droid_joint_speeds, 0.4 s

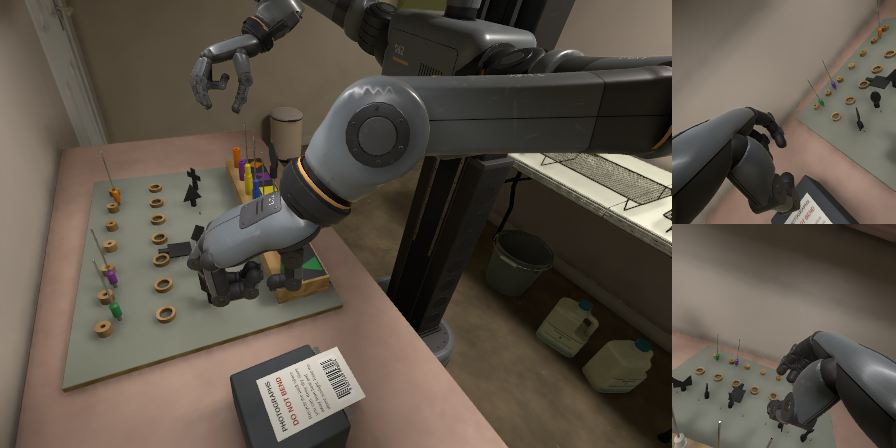R joints 90 83 -73 127 -115 56 -90, 513 -68 1082, 21 36 -91, 98 -10 19, 35, tips 17 21 123, 26 73 125, 6 72 125, -13 40 66. L joints 58 102 -59 118 89 -45 21, 570 351 1024, 0 0 -100, -96 28 0, 20, tips 17 -21 108, 26 -72 109, 6 -44 74, -13 -40 66. Torso joints 629. Base. Camera 621 606 1315, -40 -69 -60, -90 43 10

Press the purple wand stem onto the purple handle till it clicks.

[-0.07, -0.72, -0.01, -0.87, -0.07, -0.09, 0.11, 0.63, 0.000, 0.000, 0.000, 0.000, 0.000, 0.000, 0.000, 0.000, 0.000, 0.000, 0.000, 0.000, 0.00, 0.00, 0.00, 0.00, 0.00, 0.00, 0.00, 0.79, 0.000, 0.000, 0.000, 0.000, 0.000, 0.000, 0.000, 0.000, 0.000, 0.000, 0.000, 0.000, 0.000, 0.000, 0.000, 0.000]
